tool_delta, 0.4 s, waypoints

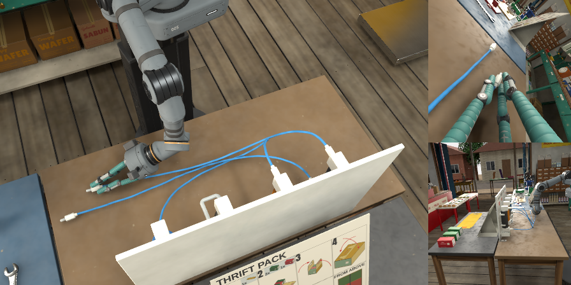R -357 1179 533, -85 43 -30, -40 -90 -14, 21. Base. Camera 1201, 1 86 51, 100 -1 0

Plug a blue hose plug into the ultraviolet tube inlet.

R520591421500534483479 B500500500
